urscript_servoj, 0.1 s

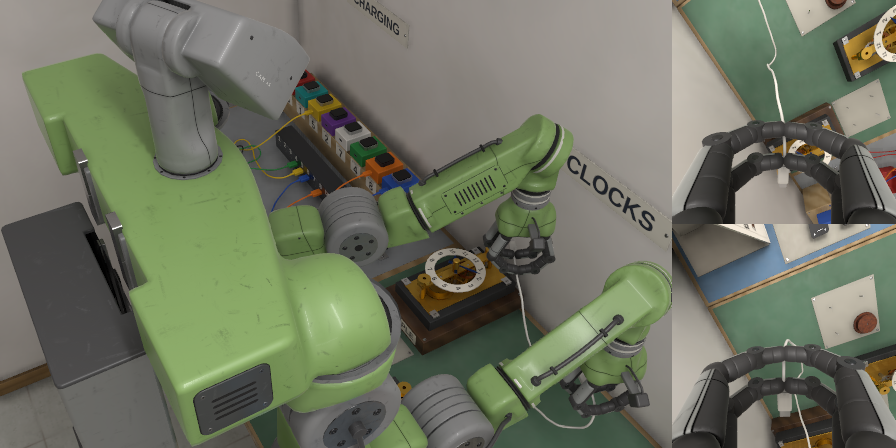R joints 3 -3 73 46 112 157 -52, 532 -223 1001, 0 0 -100, -94 34 0, 0, tips 18 -4 130, 18 5 131, -18 7 129, -18 -7 129. L joints -19 21 61 36 107 164 94, 573 24 1061, 0 -2 -100, -86 51 -1, 0, tips 18 5 131, 18 -5 132, -18 -7 130, -18 8 130. Torso joints 757. Base. Camera -126 -585 1966, 36 64 -68, 87 -50 -1
servoj([0.0546, -0.0574, 1.2766, 0.8083, 1.9569, 2.7446, -0.8994]) # right
rq_move(255) # right
set_thumb([0.018, -0.004, 0.130]) # right
set_index([0.018, 0.005, 0.131]) # right
set_middle([-0.018, 0.007, 0.129]) # right
set_ring([-0.018, -0.007, 0.129]) # right
servoj([-0.3274, 0.3715, 1.0644, 0.6329, 1.8674, 2.8646, 1.6428]) # left
rq_move(255) # left
set_thumb([0.018, 0.005, 0.131]) # left
set_index([0.018, -0.005, 0.132]) # left
set_middle([-0.018, -0.007, 0.130]) # left
set_ring([-0.018, 0.008, 0.130]) # left
set_torso([0.757])
set_base([0.000, 0.000, 0.0000])

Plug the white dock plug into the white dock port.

servoj([0.0482, 0.0258, 1.3863, 0.6489, 1.8443, 2.8670, -0.8258]) # right
rq_move(254) # right
set_thumb([0.018, 0.019, 0.109]) # right
set_index([0.018, -0.029, 0.096]) # right
set_middle([-0.018, -0.025, 0.099]) # right
set_ring([-0.018, 0.025, 0.099]) # right
servoj([-0.2250, 0.2769, 1.3673, 0.4155, 1.8466, 2.8606, 1.3013]) # left
rq_move(254) # left
set_thumb([0.018, -0.005, 0.124]) # left
set_index([0.018, 0.012, 0.120]) # left
set_middle([-0.018, 0.006, 0.122]) # left
set_ring([-0.018, -0.006, 0.122]) # left
set_base([0.000, 0.000, -0.0002])
